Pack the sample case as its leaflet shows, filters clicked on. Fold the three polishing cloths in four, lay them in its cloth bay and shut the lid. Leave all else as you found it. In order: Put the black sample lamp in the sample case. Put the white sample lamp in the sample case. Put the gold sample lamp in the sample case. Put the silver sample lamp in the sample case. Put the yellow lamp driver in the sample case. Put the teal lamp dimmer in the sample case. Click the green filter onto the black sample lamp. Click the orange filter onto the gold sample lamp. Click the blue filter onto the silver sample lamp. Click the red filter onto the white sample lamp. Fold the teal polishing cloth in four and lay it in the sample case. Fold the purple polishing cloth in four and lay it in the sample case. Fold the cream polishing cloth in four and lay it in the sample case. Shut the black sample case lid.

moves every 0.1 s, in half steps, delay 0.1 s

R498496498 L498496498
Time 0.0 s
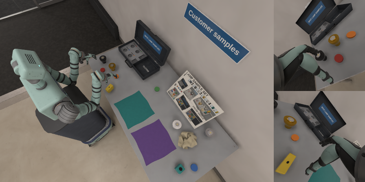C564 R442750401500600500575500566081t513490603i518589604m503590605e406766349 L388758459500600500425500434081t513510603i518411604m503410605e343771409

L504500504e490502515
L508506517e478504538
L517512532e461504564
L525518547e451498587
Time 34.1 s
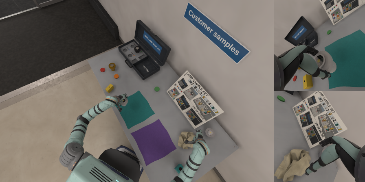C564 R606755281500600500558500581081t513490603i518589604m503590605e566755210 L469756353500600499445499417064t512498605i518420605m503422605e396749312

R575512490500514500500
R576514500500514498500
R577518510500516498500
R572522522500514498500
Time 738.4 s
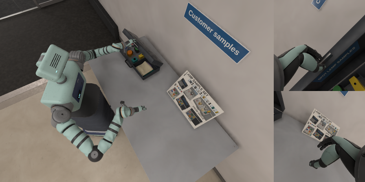C564 R503751334515596524597481517050t513508604i518570605m503570605e436716255 L494738490556573538439568459012t512473604i517448606m503448605e389756478

L483516488507500489500
L481516486507500489500
L479518486507500489500
L479520486507500489500
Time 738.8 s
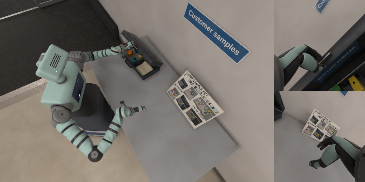C564 R503751334515596524597481517050t513508604i518570605m503570605e436716255 L491742488561567542445574462012t512473604i517448606m503448605e382760473

L481520486509500487500
L481520488509500487500
L481520488507500489500
L483520488507500489500e475516473
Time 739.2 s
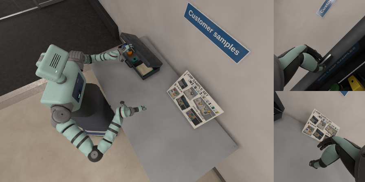C564 R503751334515596524597481517050t513508604i518570605m503570605e436716255 L487747485567558546452581467013t512474604i517448606m503448605e375765467

L483522490507500487500e475516471
L483522490507500487500
L485522490507500491500
L485522490505500492500
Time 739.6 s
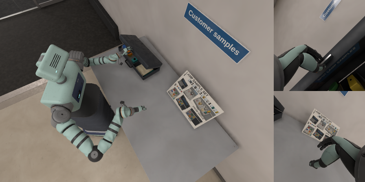C564 R503751334515596524597481517050t513508604i518570605m503570605e436716255 L484752483572549549459587472013t512474605i517448606m503448605e370768460

L485522490
L485522490502500496500t500499500
L487522491
L487522491t501498500
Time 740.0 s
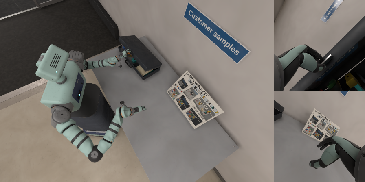C564 R503751334515596524597481517050t513508604i518570605m503570605e436716255 L481758481574546550462589474013t512474605i517448606m503448605e366771454

L487522493
L487522493e487500489
L487522493e489500491
L489522493
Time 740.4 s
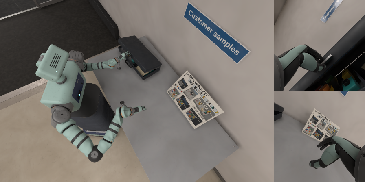C564 R503750334515596524597481517050t513508604i518570605m503570605e436716255 L479763479574545550463589474013t513473605i517448606m503448605e363771451

L488524495t500498499
L490524495
L491522493
L492518495
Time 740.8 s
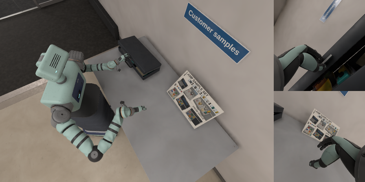C564 R503751334515596524597481517050t513508604i518570605m503570605e436716255 L477770478574546550462589474012t513473604i517448606m503448605e361772447

L494514497
L494508497
L496502500
hold
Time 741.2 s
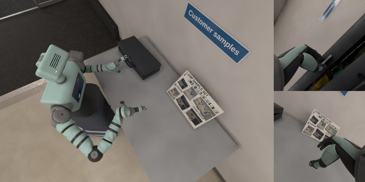C564 R503751334515596524597481517050t513508604i518570605m503570605e436716255 L476773478574545550462589474012t513473604i517448606m503448605e361772447

hold
Lt499499500
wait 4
L498498502
L500498504
hold
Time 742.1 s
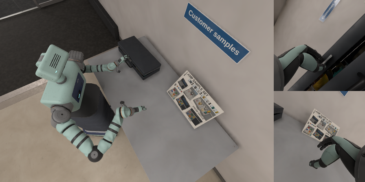C564 R503751334515596524597481517050t513508604i518570605m503570605e436716255 L476773478574546550462589474013t513474605i517448606m503448605e361772447

Lt500498499
hold
Lt500497499
hold
L496498498t500497500
L496500498
L496500498
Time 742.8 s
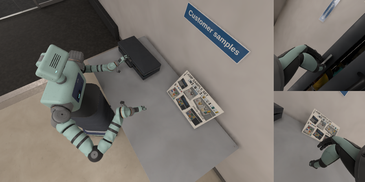C564 R503751334515596524597481517050t513508604i518570605m503570605e436716255 L476773478574546550462589474012t513473605i517448606m503448605e361772447

L496502498
L496502498502500500500
L498502498
L498504500
